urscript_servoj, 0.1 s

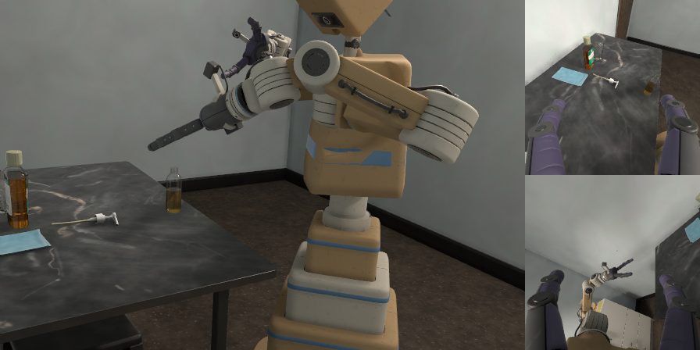R joints 77 23 -37 136 -51 -18 -96, 305 60 404, 18 98 0, 43 -8 -90, 126, tips 0 -74 146, 0 74 147. L joints 96 130 -65 136 -45 30 -168, 302 433 258, 77 -40 -50, -39 -91 13, 126, tips 0 75 146, 0 -74 147. Torso joints 365. Camera -30 1351 460, 19 -95 -27, -98 -21 6
servoj([1.3455, 0.3987, -0.6456, 2.3803, -0.8947, -0.3103, -1.6812]) # right
rq_move(0) # right
set_thumb([0.000, -0.074, 0.146]) # right
set_index([0.000, 0.074, 0.147]) # right
servoj([1.6778, 2.2664, -1.1431, 2.3678, -0.7800, 0.5215, -2.9297]) # left
rq_move(0) # left
set_thumb([0.000, 0.075, 0.146]) # left
set_index([0.000, -0.074, 0.147]) # left
set_torso([0.365])

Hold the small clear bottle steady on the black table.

servoj([1.2595, 0.3930, -0.6948, 2.3621, -0.7969, -0.3429, -1.3590]) # right
servoj([1.6784, 2.2668, -1.1488, 2.3684, -0.7786, 0.5192, -2.9328]) # left
set_torso([0.366])
